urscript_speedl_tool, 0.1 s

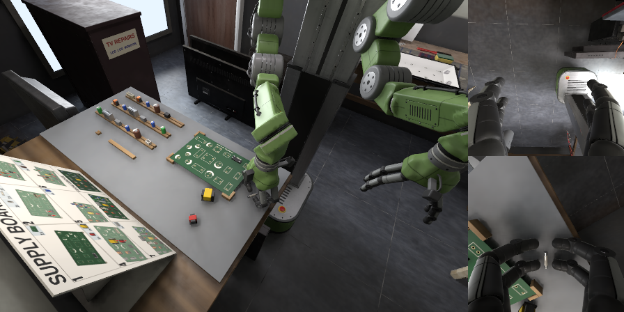R 102 565 333, 0 100 0, 40 0 -92, 17, tips 18 -17 131, 18 17 131, -18 17 131, -18 -17 131. L 438 462 273, 0 100 0, -82 0 57, 126, tips 18 74 147, 18 -74 147, -18 -74 147, -18 74 147. Base. Camera 579, 4 76 65, 100 -5 0

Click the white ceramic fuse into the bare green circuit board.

speedl(in_tool([0.002, 0.000, 0.015, 0.00, 0.00, 0.00]), a=5) # right
rq_move(220) # right
set_thumb([0.000, 0.000, 0.000]) # right
set_index([0.000, 0.000, 0.000]) # right
set_middle([0.000, 0.000, 0.000]) # right
set_ring([0.000, 0.000, 0.000]) # right
speedl(in_tool([0.000, 0.000, 0.000, 0.00, 0.00, 0.00]), a=5) # left
rq_move(0) # left
set_thumb([0.000, 0.000, 0.000]) # left
set_index([0.000, 0.000, 0.000]) # left
set_middle([0.000, 0.000, 0.000]) # left
set_ring([0.000, 0.000, 0.000]) # left
set_base([0.000, 0.000, 0.00])
